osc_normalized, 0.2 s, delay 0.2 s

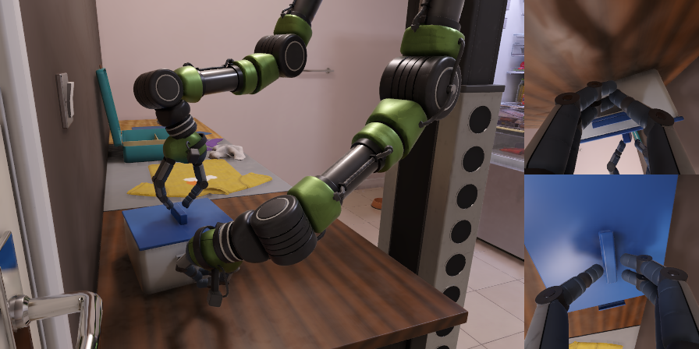R 553 8 141, 19 3 -98, 97 16 19, 22, tips 0 -19 144, 12 19 146, -12 20 146. L 536 183 57, 12 -66 -74, 95 -14 27, 0, tips 0 6 144, 12 -2 146, -12 -2 146. Base. Camera 627 792 425, -31 -91 -28, -95 32 1

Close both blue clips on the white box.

[0.000, 0.000, 0.000, 0.000, 0.000, 0.000, 0.57, 0.000, -0.008, -0.001, 0.000, 0.000, 0.000, 0.000, 0.000, 0.000, 0.000, 0.000, 0.000, 0.000, 0.000, 0.000, 1.00, 0.000, 0.000, 0.000, 0.000, 0.000, 0.000, 0.000, 0.000, 0.000, 0.000, 0.000, 0.000]
